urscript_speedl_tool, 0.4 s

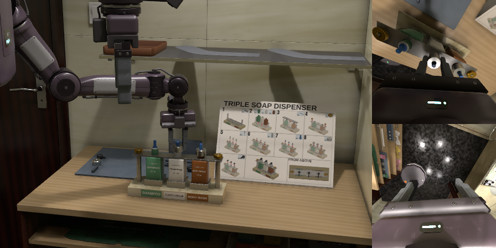R -103 183 851, 0 100 0, 16 0 -99, 110. L -24 553 1647, 0 100 -1, 98 0 17, 32. Base. Camera 721, 0 28 96, 100 -1 0

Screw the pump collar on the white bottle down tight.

speedl(in_tool([0.000, 0.000, 0.000, 0.00, 0.00, 0.00]), a=5) # right
rq_move(0) # right
speedl(in_tool([0.000, 0.000, 0.001, 0.01, 0.00, 0.34]), a=5) # left
rq_move(191) # left
set_base([0.000, 0.000, 0.000])
